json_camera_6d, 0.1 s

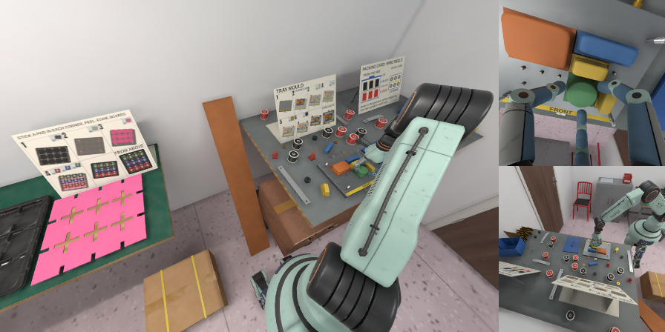R 556 11 810, 0 61 79, 99 -13 11, 56, tips 0 -36 146, 31 18 147, -31 18 146. Base. Head -25 52. Camera 1521, 0 -62 -79
{"arm": {"position": [0.556, 0.011, 0.810], "rotation": [-0.172, -0.780, 0.602, 0.985, -0.135, 0.106], "gripper": 0.056, "thumb": [0.000, -0.036, 0.146], "index": [0.031, 0.018, 0.147], "middle": [-0.031, 0.018, 0.146]}, "base": [0.000, 0.000, 0.000], "head": [-0.435, 0.907]}

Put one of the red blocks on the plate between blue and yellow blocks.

{"arm": {"position": [0.536, -0.007, 0.797], "rotation": [-0.180, -0.779, 0.601, 0.984, -0.141, 0.112], "gripper": 0.056, "thumb": [0.000, -0.036, 0.146], "index": [0.031, 0.018, 0.147], "middle": [-0.032, 0.018, 0.146]}, "base": [0.000, 0.000, 0.000], "head": [-0.436, 0.905]}
